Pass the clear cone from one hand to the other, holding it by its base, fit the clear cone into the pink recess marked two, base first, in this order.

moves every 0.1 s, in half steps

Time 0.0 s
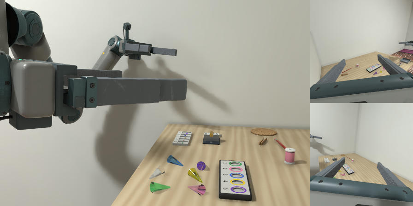C510 R499515355578508562562502422128e380565324 L509506540569507428429490430128e406565577

R497502500500500500460 L496500498
R494508515497500503460
R499518543492498506460
R500530575487496513460
R502540600483496517467
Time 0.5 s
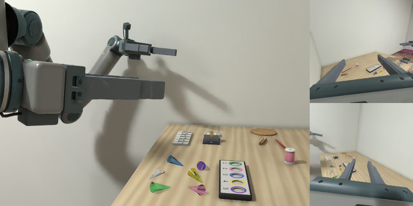C510 R499517360577512562563501422048e380565324 L508506540569507428429490430128e405565577

R501548617479494522500
R500552625478494524500e571490519
R499552631476494525500e583490528
R499554631476494525500e593492537
R501552632476494525500e600488545
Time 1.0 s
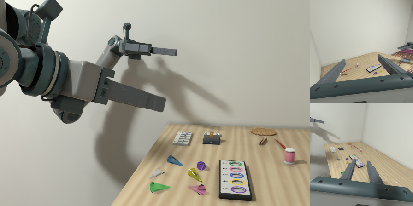C510 R499527384572533562565500424044e390564327 L509506540569507428429490430128e405565577

R499552631476492525500e606488552
R498552632476492525500
R498552632476492525500
R498552632476494525500
R498552632475494523500
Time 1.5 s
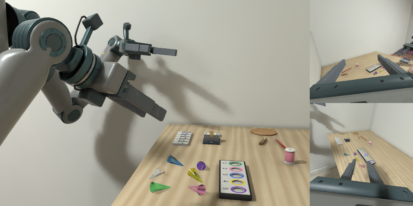C510 R500537411562554558569499427044e408562337 L509506540569507428429490430128e405565577

R498554632475494523500
R498556629477494522500
R500560625478494524500e588482606
R502568621478494524500
R503580607475494526500
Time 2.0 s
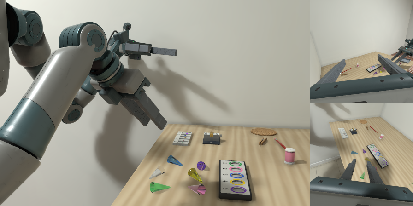C510 R501548436550571550572499430044e425559355 L509506540569507428429490430128e405565577

R503594588473492527500
R506598563473492527500
R508596540477494522500
R506582523484496516500
R506566513
